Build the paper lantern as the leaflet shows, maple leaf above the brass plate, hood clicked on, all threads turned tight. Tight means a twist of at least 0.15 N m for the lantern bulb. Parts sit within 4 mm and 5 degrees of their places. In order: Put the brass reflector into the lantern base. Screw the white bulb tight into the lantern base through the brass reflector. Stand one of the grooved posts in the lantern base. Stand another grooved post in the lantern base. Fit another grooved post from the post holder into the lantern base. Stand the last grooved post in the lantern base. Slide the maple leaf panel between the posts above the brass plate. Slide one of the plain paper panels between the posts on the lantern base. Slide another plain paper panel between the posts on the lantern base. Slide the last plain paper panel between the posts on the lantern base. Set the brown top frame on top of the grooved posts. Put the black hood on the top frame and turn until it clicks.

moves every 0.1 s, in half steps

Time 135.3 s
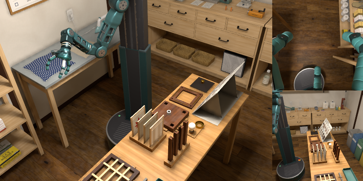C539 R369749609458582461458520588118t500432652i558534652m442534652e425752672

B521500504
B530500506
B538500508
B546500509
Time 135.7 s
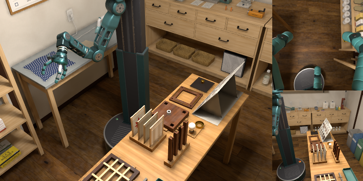C539 R365750597458582461456520588118t500432652i558534652m442534652e421752661

B552501511
B557501512
B562501511
B566501510
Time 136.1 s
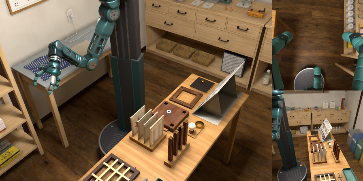C539 R359750568460582459453520586118t500432652i558534652m442534652e414752637

B569501512
B571501512
B572501513
B571501513
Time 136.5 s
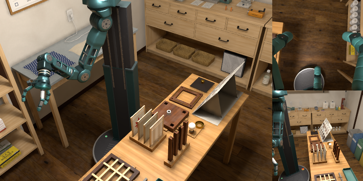C539 R354750539461582458450520584118t500432652i558534652m442534652e405752606

B569501512
B566501511
B562501511
B557501510
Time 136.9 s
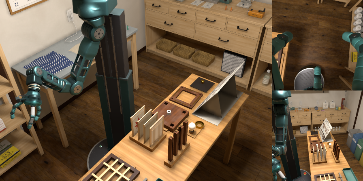C539 R349750504463582456447520582118t500432652i558534652m442534652e398752578

B551500509
B544500507
B537500507
B529500506
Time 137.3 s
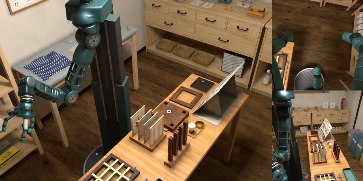C539 R347750485464582456445520581118t500432652i558534652m442534652e394752558

B521500504
B512500503
hold
B500500505
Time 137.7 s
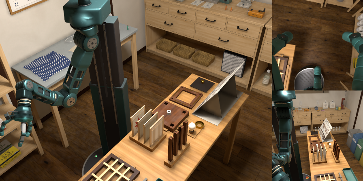C539 R346750480464582456444520581118t500432652i558534652m442534652e393752552

B499500511
B499500518
B499500524
B500500530
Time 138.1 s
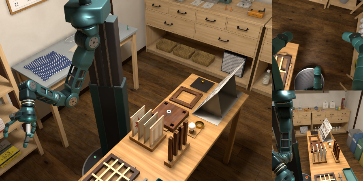C539 R354750476467582453440520577118t500432652i558534652m442534652e395752550

R501500497 B500500535
B499500541
R503498501 B499500546
B499500552
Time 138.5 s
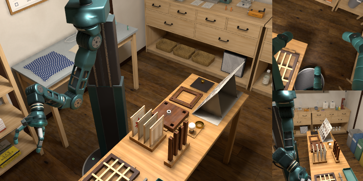C539 R370750467473582449431520569118t500432652i558534652m442534652e402752546

B499500556
B499500561
B499500565
R502500499500498500500 B499500569
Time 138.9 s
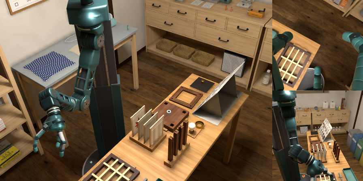C539 R397750458483582445419520555118t500432652i558534652m442534652e412752542

B499500572
B499500576
B499500579
B499500581
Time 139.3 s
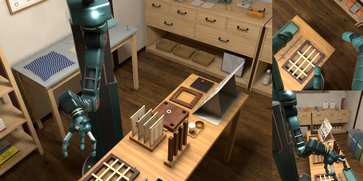C539 R431750454496582443408520534118t500432652i558534652m442534652e426752539

B498500583
B498500585
B499500587
B499500587
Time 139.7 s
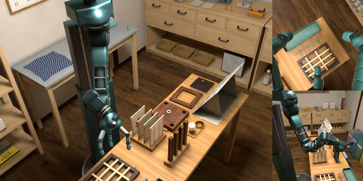C539 R468750459511582444402520510118t500432652i558534652m442534652e442752540

B498500586
B498500586
B499500586
B499500585
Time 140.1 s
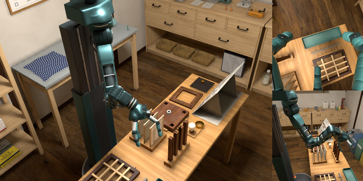C539 R503750473525582448403520485118t500432652i558534652m442534652e458752545

B499500583
B499500580
B499500578
B498500575
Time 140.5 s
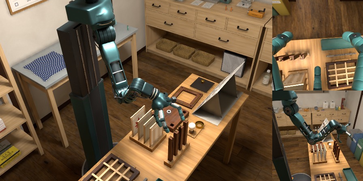C539 R532750494536582456409520462118t500432652i558534652m442534652e471752553

B498500572
B499500568
B499500564
B499500559
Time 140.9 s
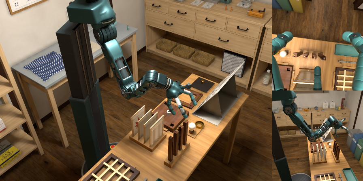C539 R551750517544582464419520445118t500432652i558534652m442534652e480752562

B499500554
R499500498 B499500549
B499500544
B500500539
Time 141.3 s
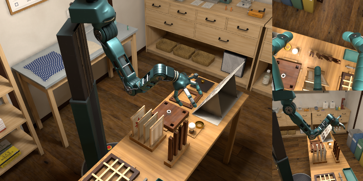C539 R562750534549582471427520434118t500432652i558534652m442534652e485752570

B500500533
B499500526
R499500498 B499500520
B500500515
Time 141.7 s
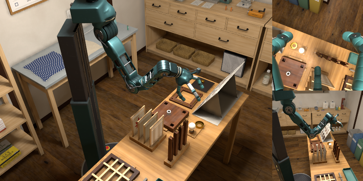C539 R566750544551582474432520429118t500432652i558534652m442534652e488752575

R497500497500502500500 B500500509
hold
R502500499500500500500
hold
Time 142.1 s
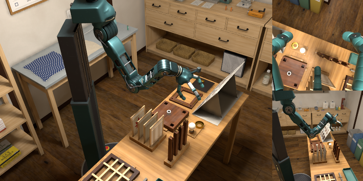C539 R567750545551582474433520429118t500432652i558534652m442534652e488752576

hold
hold
R510516515504504505500t500505500i496498500m504498500
R521534531509510512500t500511500i491495500m509495500
R531552546515514518500t500512500i489494500m511494500
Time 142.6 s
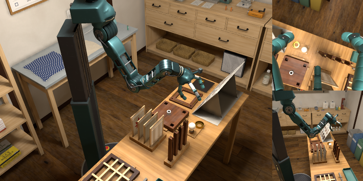C539 R569753548547585476430519431110t500437652i555532652m445532652e489752578

R539562556520516522500i489494500m511494500
R544570562520520524500t500505500i489494500m511494500
R546576568521522526500t500503500i489494500m511494500
R545580570522522528500t500505500i496497500m504497500
